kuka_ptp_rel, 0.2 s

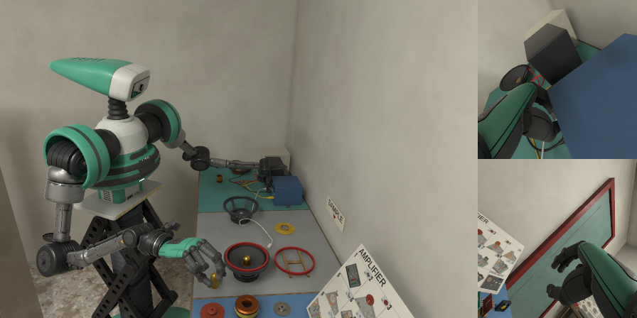R joints -3 21 9 126 6 -37 8, 531 -321 346, 76 -17 -63, 65 7 76, 29, tips 15 25 124, 23 68 125, 6 69 126, -10 40 66, -21 39 59. L joints 14 37 17 56 -12 -75 91, 341 711 50, 5 12 -99, 39 -92 -9, 6, tips 15 -34 124, 23 -56 125, 6 -54 126, -10 -43 56, -22 -42 51. Torso joints 385. Base. Camera 799 -840 886, -35 85 -38, 92 39 2

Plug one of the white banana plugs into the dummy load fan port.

R: PTP_REL {A1 0.13, A2 -0.05, A3 -0.11, A4 -0.10, A5 -0.09, A6 -0.04, A7 -0.01}
R: GRIP(29.2)
L: PTP_REL {A1 1.12, A2 -0.01, A3 -0.52, A4 -1.42, A5 -0.33, A6 0.51, A7 0.12}
L: GRIP(0.0)
